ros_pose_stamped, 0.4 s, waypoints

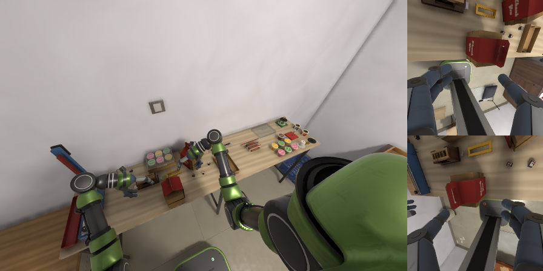R 528 -119 1099, 0 41 -91, 0 -91 -41, 94, tips 0 -56 146, 12 55 147, -12 55 147. L 505 129 1097, 0 -42 -91, 0 -91 42, 84, tips 0 51 146, 12 -50 147, -12 -50 147. Base. Camera 110 -32 1762, 65 -28 -70, -39 -92 0
right_pose: {position: {x: 0.5281, y: -0.1190, z: 1.0993}, orientation: {x: -0.978, y: 0.002, z: -0.001, w: 0.209}}
right_gripper: {position: 0.0942}
right_thumb: {thumb_x: 0.0000, thumb_y: -0.0561, thumb_z: 0.1458}
right_index: {index_x: 0.0115, index_y: 0.0552, index_z: 0.1467}
right_middle: {middle_x: -0.0115, middle_y: 0.0552, middle_z: 0.1469}
left_pose: {position: {x: 0.5052, y: 0.1292, z: 1.0973}, orientation: {x: 0.977, y: 0.001, z: -0.001, w: 0.213}}
left_gripper: {position: 0.0842}
left_thumb: {thumb_x: 0.0000, thumb_y: 0.0515, thumb_z: 0.1459}
left_index: {index_x: 0.0115, index_y: -0.0497, index_z: 0.1469}
left_middle: {middle_x: -0.0115, middle_y: -0.0499, middle_z: 0.1467}
base: {forward: 0.0000, left: 0.0000, turn_left: 0.000}

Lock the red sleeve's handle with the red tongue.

right_pose: {position: {x: 0.5279, y: -0.1180, z: 1.0985}, orientation: {x: -0.977, y: 0.002, z: -0.001, w: 0.212}}
right_thumb: {thumb_x: 0.0000, thumb_y: -0.0564, thumb_z: 0.1458}
right_index: {index_x: 0.0115, index_y: 0.0554, index_z: 0.1467}
right_middle: {middle_x: -0.0115, middle_y: 0.0553, middle_z: 0.1468}
left_pose: {position: {x: 0.5052, y: 0.1303, z: 1.0975}, orientation: {x: 0.977, y: 0.001, z: -0.002, w: 0.212}}
left_gripper: {position: 0.0848}
left_thumb: {thumb_x: 0.0000, thumb_y: 0.0518, thumb_z: 0.1459}
left_index: {index_x: 0.0115, index_y: -0.0501, index_z: 0.1469}
left_middle: {middle_x: -0.0115, middle_y: -0.0503, middle_z: 0.1467}
base: {forward: -0.0003, left: -0.0007, turn_left: 0.000}
